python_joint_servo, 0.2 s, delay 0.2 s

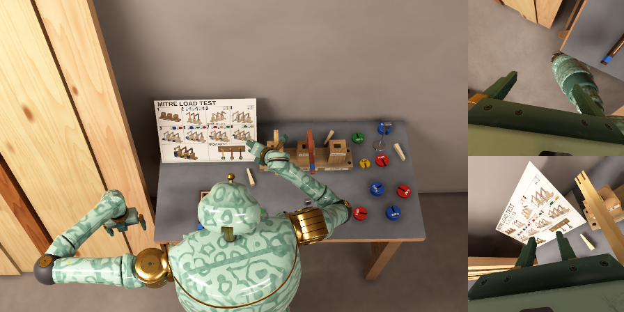R joints 21 35 -23 131 50 -93 -73, 488 -195 275, 77 21 -61, -30 -72 -63, 40. L joints 97 80 -109 131 113 -97 -104, 306 340 224, -7 0 -100, -9 -100 0, 110. Torso joints 419. Base. Camera -458 58 1961, 48 -9 -87, -26 -96 -5
right.servo_j([0.369, 0.619, -0.409, 2.291, 0.872, -1.615, -1.268])
right.gripper.move(0.040)
left.servo_j([1.697, 1.390, -1.896, 2.289, 1.975, -1.696, -1.809])
left.gripper.move(0.110)
torso.move(0.419)
base.move(0.000, 0.000, 0.000)

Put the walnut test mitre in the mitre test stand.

right.servo_j([0.493, 0.336, -0.714, 2.202, 0.791, -1.959, -1.170])
left.servo_j([1.699, 1.392, -1.895, 2.290, 1.978, -1.698, -1.808])
